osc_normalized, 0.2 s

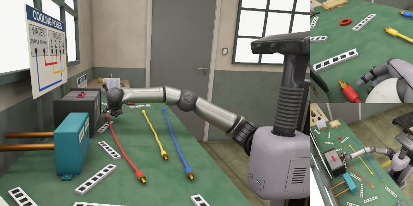R 640 -429 894, 62 -53 -57, -75 -60 -26, 19, tips 12 17 104, 13 61 106, 5 37 62, -9 34 55. Base. Camera 565 587 1184, -14 -96 -23, -99 14 4

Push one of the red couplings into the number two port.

[0.010, -0.029, -0.089, -0.005, 0.043, 0.000, 0.67, 0.001, 0.011, 0.000, 0.000, -0.007, 0.000, 0.000, 0.000, 0.000, 0.000, 0.000, 0.000, 0.000, 0.000, 0.000]
